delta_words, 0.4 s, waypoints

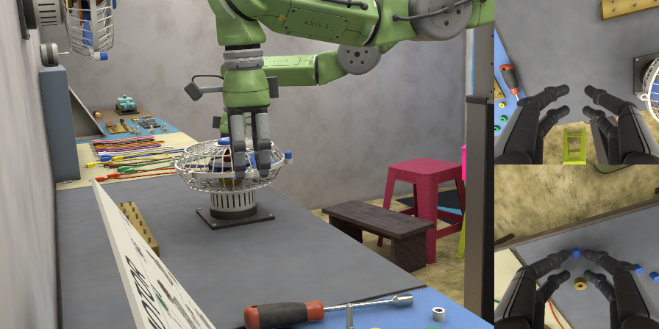R -72 336 1467, -18 98 -1, 7 0 -100, 21, tips 18 -19 147, 18 18 147, -18 19 146, -18 -18 147. L -8 196 859, 0 100 0, -9 0 100, 22, tips 19 19 146, 18 -19 147, -18 -19 146, -18 18 147. Base. Camera 355, -1 22 98, 100 7 0

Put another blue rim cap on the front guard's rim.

R down 1 close 21t500507500i500491499m500493500r500508500 L right 0 close 1i500500500m500500500r500500500 B500500500
